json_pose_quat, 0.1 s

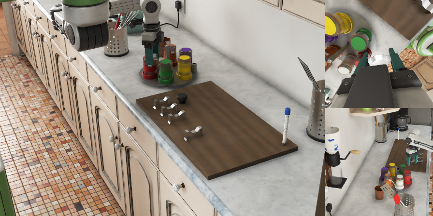R 651 244 1033, 0 0 -100, -71 -70 0, 59. Base. Camera -71 -1427 1824, 36 79 -49, 90 -43 -3
{"arm": {"position": [0.651, 0.244, 1.033], "rotation": [0.001, 0.922, -0.387, 0.001], "gripper": 0.059}, "base": [0.000, 0.000, 0.000]}

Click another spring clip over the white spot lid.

{"arm": {"position": [0.663, 0.275, 1.034], "rotation": [0.001, 0.950, -0.313, 0.001], "gripper": 0.049}}
